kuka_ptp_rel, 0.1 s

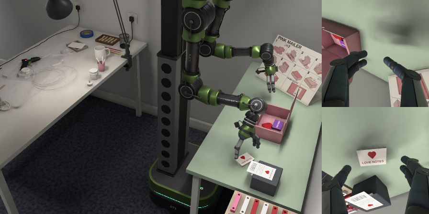R joints 2 -8 106 -38 -106 -69, 408 -304 864, 14 -3 -99, 48 88 4, 114, tips 0 -66 146, 12 65 147, -12 65 147. L joints 9 -21 121 -14 -81 -88, 405 234 895, 36 -39 -85, 1 91 -42, 37, tips 0 28 145, 12 -26 147, -12 -27 147. Torso joints 714. Base. Camera 598 -1575 2052, -37 71 -60, 89 46 0

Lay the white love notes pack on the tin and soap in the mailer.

R: PTP_REL {A1 -0.03, A2 -0.04, A3 -0.03, A4 -0.05, A5 -0.05, A6 0.17}
R: GRIP(114.5)
